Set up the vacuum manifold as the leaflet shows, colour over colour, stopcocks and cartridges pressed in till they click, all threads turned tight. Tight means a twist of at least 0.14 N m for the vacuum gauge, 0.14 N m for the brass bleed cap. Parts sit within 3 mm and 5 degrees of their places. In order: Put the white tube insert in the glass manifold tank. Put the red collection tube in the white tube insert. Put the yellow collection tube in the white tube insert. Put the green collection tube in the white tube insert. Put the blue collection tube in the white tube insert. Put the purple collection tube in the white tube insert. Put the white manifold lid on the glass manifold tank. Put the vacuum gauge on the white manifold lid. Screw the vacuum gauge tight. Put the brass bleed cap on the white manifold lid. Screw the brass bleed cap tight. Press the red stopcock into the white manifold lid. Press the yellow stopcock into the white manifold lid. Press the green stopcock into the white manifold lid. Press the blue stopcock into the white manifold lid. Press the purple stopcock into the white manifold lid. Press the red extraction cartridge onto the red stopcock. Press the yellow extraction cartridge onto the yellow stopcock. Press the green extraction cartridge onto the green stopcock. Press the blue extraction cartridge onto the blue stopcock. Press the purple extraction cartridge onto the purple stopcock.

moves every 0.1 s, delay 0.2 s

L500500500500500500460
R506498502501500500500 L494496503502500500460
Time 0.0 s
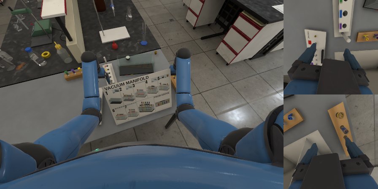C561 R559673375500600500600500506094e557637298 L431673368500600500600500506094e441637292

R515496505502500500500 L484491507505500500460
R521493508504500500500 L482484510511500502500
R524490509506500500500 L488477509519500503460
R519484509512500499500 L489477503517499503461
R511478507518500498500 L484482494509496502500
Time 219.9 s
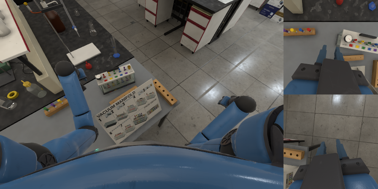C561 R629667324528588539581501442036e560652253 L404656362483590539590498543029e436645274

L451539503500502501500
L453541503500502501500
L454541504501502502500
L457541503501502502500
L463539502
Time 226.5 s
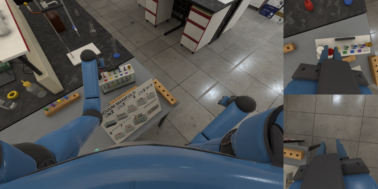C561 R630667324528588539581501442036e560652254 L430662391493590544598499517019e442637291

hold
hold
L500492499
L500479499
L497471499
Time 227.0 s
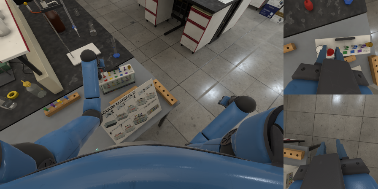C561 R630667324528588539581501442036e560652253 L430662391494590543598499517029e442637291

L493471497499499500500
L483479492498497500500
L470491485498496500500
L459503480498494499500
L451513476497492499500
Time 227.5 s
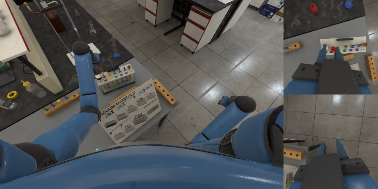C561 R630667324528588539581501442036e560652253 L424649388492591542598499520029e440635295

L448520474496492499500
L449524474496492500500
L450526474496492500500
L450526475497492499500
L450525475497492499500
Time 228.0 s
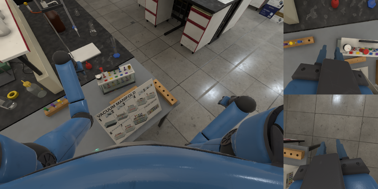C561 R630667324528588539581501442036e560652254 L397659375488593535594499534029e431638288

L450526475497492499500
L451527475497493499500
L451527475497493499500
L452527476497492499500
L452529476497492499500
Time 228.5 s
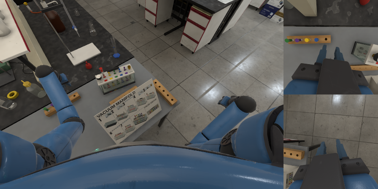C561 R630667324528588539581501442036e560652253 L369673361486595527588499548029e422639282

L456529478497493500500
L462530481497494500500
L474527487498496500500
L487524493
L496517498
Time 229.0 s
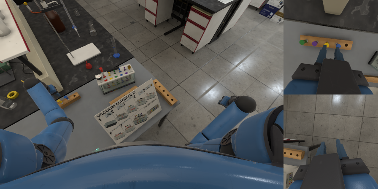C561 R630667324528588539581501442036e560652253 L345690349486597520581500559029e411635280

L500509500
L501503501
hold
hold
hold
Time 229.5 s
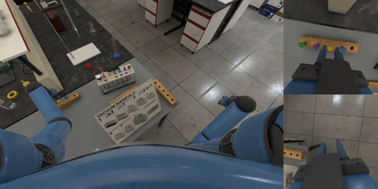C561 R630667324528588539581501442036e560652253 L343697348485597519581501559029e409634280

L500507500500499500500
L500515501501499499500
L500517501
L500515501
L500508500
L500502500
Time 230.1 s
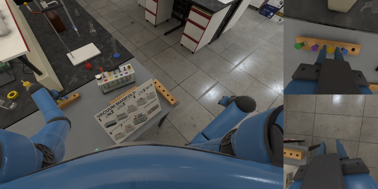C561 R630667324528588539581501442036e560652253 L343702348486597520580499560029e408633281

hold
hold
L500499500500500501471
hold
hold
hold
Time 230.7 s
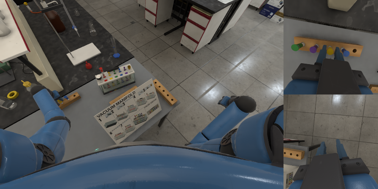C561 R630667324528588539581501442036e560652253 L343704348485597520580500560029e408633281

hold
hold
L500498499
L500486500
L500472500
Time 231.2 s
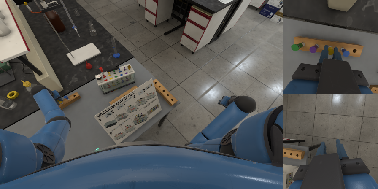C561 R630667324528588539581501442036e560652253 L343704348485597520580500560019e408633281

L502463501
L506460503501502501500
L518458509503507503500
L530459516505512505500
L539462522505515506500
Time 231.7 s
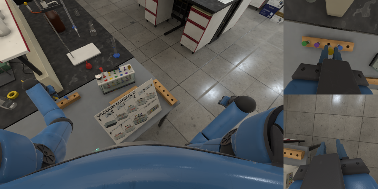C561 R630667324528588539581501442036e560652253 L345687349484596522582501558019e410635280

L545465524505517505500
L548467525504518504500
L549469526503518504500
L550470526503519503500
L551471526502519502500
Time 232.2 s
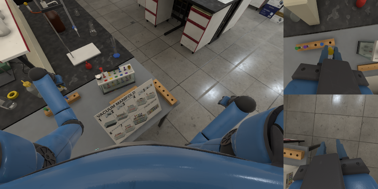C561 R630667324528588539581501442036e560652253 L368666362483592536595505531019e420640279

L550470526500519502500
L551470525500519501500
L551471524499519500500
L551471524498519500500
L552473524496519500500
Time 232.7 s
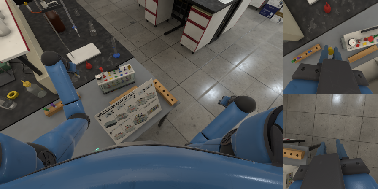C561 R630667324528588539581501442036e560652253 L397650376494591542599509495019e427638287

L552476524495519500500
L551483523494519500500
L549492521493518499500
L542505518493515499500
L533518514494512499500
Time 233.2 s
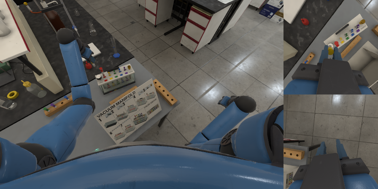C561 R630667324528588539581501442036e560652253 L425638389507594533591507459019e434628303

L522531509495508499500
L513539505496505499500
L506536502
L502527500500501500500
L500515499
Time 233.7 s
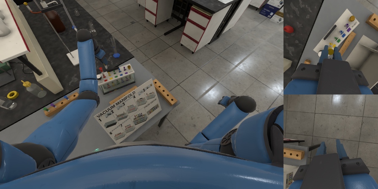C561 R630667324528588539581501442036e560652253 L439652395514597520582500443019e440623308

L500506499
L500502500
hold
hold
hold
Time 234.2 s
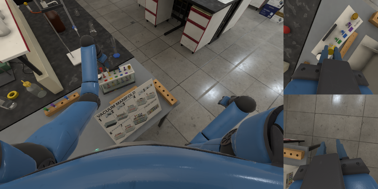C561 R630667324528588539581501442036e560652253 L440658395514597521582501443019e440625307

L500502499499500499500
L500505499499500498500
L500508499500500498500
L500510499
L500513499
L500516499
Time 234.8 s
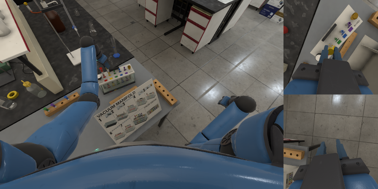C561 R630667324528588539581501442036e560652254 L440660395516597520582499443019e440625306

L499512500
L499506500
L500503500
L500500500
hold
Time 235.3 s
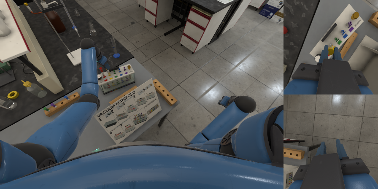C561 R629667324528588540581501442036e560652254 L440662395516596521582499443019e439626306

hold
hold
L500500499500500500510
hold
hold
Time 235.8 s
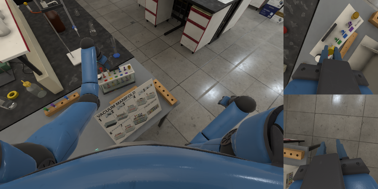C561 R630667324528588539581501442036e560652254 L440662395516597520582499443019e440625306

L500500500
hold
hold
L500492500
L500478500
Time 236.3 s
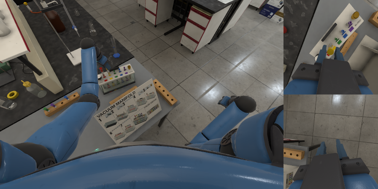C561 R630667324528588539581501442036e560652253 L440662395516597520582498443029e440625306

L497471498500499500500
L491474495500497500500
L480482489500494500500
L465492482501489499500
L454503476502486499500
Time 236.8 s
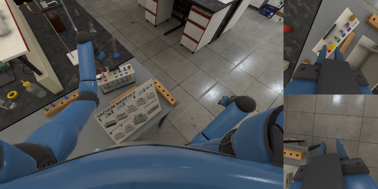C561 R630667324528588539581501442036e560652253 L438651394515597521583499445029e439624307

L448511472502484499500
L446515471502484499500
L446516471503484499500
L447517472503483500500
L447518472502483500500
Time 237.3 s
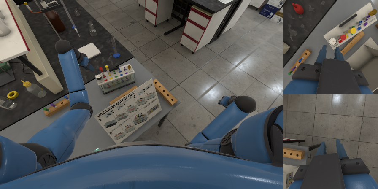C561 R630667324528588539581501442036e560652253 L413653381511595528595498468029e430632296

L447518472502484500500
L446519471502484501500
L446519471502483501500
L446518471502483501500
L446518471503484501500
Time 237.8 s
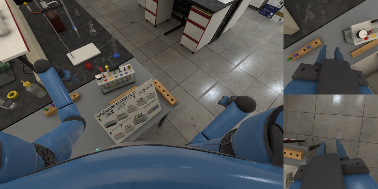C561 R630667324528588539581501442036e560652253 L383663365501594534600499500029e422639282

L446517471503484501500
L447518471502483501500
L447519472502483502500
L447521472502484502500
L448523472502484502500
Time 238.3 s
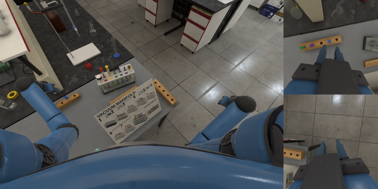C561 R630667324528588539581501442036e560652254 L353674348489592537595499532029e415640273

L452525474502485502500
L460528478501488502500
L473528485501492502500
L488525494500496501500
L497519499
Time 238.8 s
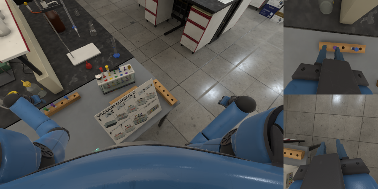C561 R630667324528588539581501442036e560652254 L326688334476590535582499557029e407638269

L500509501
L501503501
hold
hold
hold
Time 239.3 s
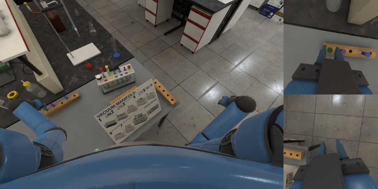C561 R630667324528588539581501442036e560652253 L322696332474590535580500560029e405637269

L500508500501500501500
L500516500
L500518499
L500515499
L500509500
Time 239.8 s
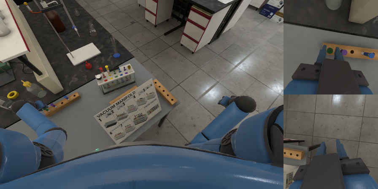C561 R630667324528588539581501442036e560652253 L322701332474590535580500560029e405637269

hold
L500499500
hold
L500500500500500500470
L500500500
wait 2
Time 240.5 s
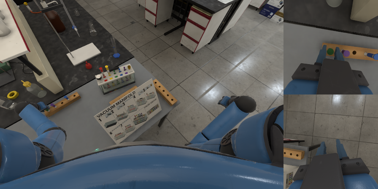C561 R630667324528588539581501442036e560652253 L322704332473590535580500560029e404636269

hold
hold
L500497500
L500484500
L500470500
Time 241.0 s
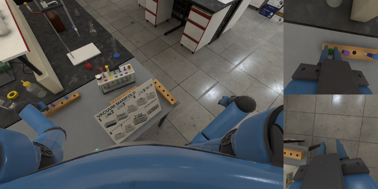C561 R630667324528588539581501442036e560652253 L322704332474590535580500560019e404636269

L503462501
L508460504500502500500
L521461511500506500500
L535463519500510499500
L545467525500513499500
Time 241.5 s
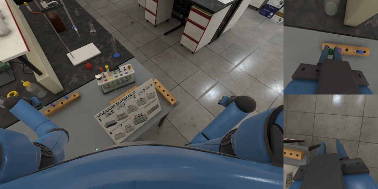C561 R630667324528588539581501442036e560652254 L325686334474589536582501558019e407638269

L550470528500514499500
L553473529500515500500
L553475529500516500500
L554476530500516499500
L554477530500516499500
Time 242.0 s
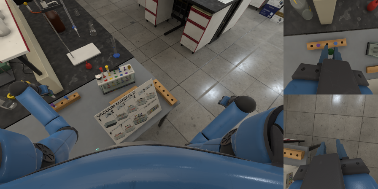C561 R630667324528588539581501442036e560652253 L351669347483590541593501536019e415641271

L554476530500516499500
L555476530499515499500
L555476529500515500500
L554476529500516500500
L554476529500516499500
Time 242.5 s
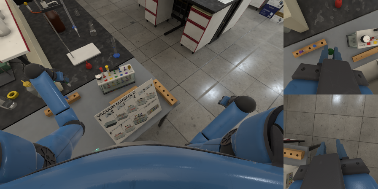C561 R630667324528588539581501442036e560652253 L381655364496590543600501508019e422640278

L554476528500516499500
L554476528500515499500
L553476528500515499500
L554477528500516500500
L554481528500515500500
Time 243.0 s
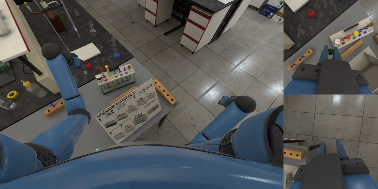C561 R630667324528588539581501442036e560652253 L411642380510590542598500478019e428635291

L553488528500515500500
L550496526500514500500
L542508521500512499500
L533521517501510499500
L523534512501507500500
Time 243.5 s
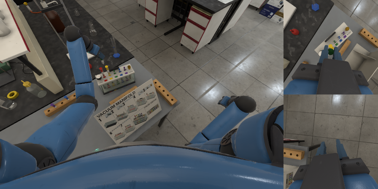C561 R630667324528588539581501442036e560652253 L440636394521590537587500451019e437626305

L514542507501504500500
L507539503
L501529501
L499517500500500500500
L499508499
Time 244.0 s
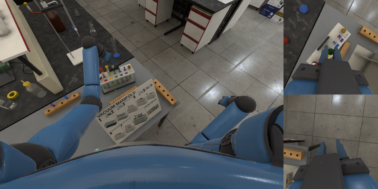C561 R630667324528588539581501442036e560652253 L450655400525590536582500443019e442628304

hold
hold
hold
L499504499
L498508499500500499500
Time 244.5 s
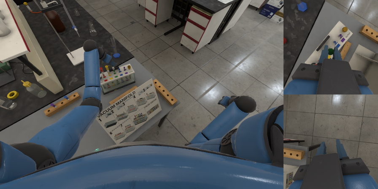C561 R630667324528588539581501442036e560652253 L450658400525590536582500443019e442629302

L499510499
L500511500
L500515500
L500518500
L500512500
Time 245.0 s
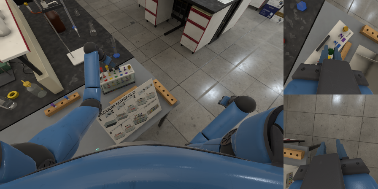C561 R630667325528588540581501442036e560652254 L449661400526589537582500443019e442630302

L499508500
L499505500
L500503500
L500502500
hold
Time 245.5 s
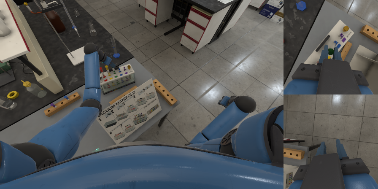C561 R630667324528588539581501442036e560652254 L449662400526589536582499443019e442630301

hold
L500500500500500500500
hold
hold
hold
L500500500500500500510
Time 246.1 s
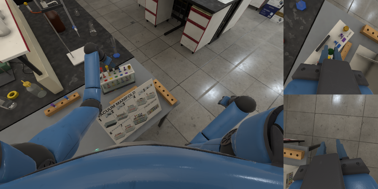C561 R630667324528588539581501442036e560652253 L450662400526590536582499443019e442630301

hold
hold
hold
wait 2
L500494499
L500481499
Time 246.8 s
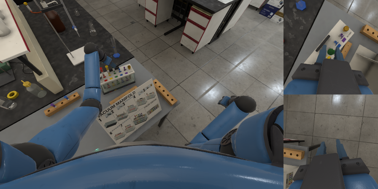C561 R630667324528588539581501442036e560652253 L450662400526590536582499443029e442630301

L497470499500499500500
L492467497500497500500
L482473492500494500500
L467485486500488500500
L454499480500483500500
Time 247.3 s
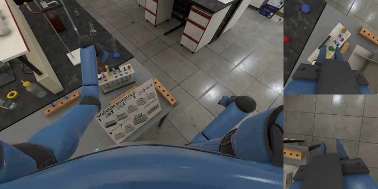C561 R630667324528588539581501442036e560652253 L447649398525590537584499446029e441628303

L446511477500480500500
L443518476499479500500
L444523475499479500500
L444526475500479501500
L445526476500480501500
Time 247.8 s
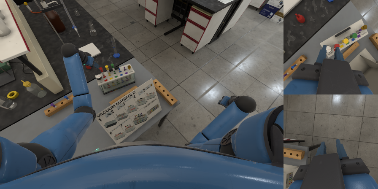C561 R630667324528588539581501442036e560652254 L420652387511590543598499478029e434634294

L445526476500480501500
L444527475500479501500
L445527475500479500500
L445527475499479500500
L446528475499480501500
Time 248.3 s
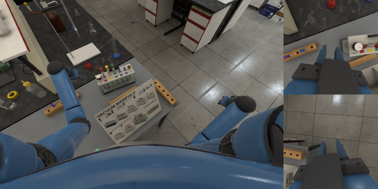C561 R630667324528588539581501442036e560652253 L388668373492590543598500518029e428641281

L447530476500480501500
L451532477500481500500
L457534480500484500500
L468534485500488501500
L483530492500494501500
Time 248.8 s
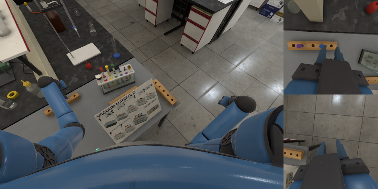C561 R630667324528588539581501442036e560652253 L359685360478590537585499553029e422642276

L495522498500498501500
L500511500
L501504501
hold
hold
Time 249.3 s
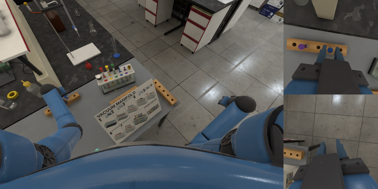C561 R630667324528588539581501442036e560652253 L352697356474590535580500560029e420641275

hold
L500507500
L501515500
L501516500
L500514500
L500508500
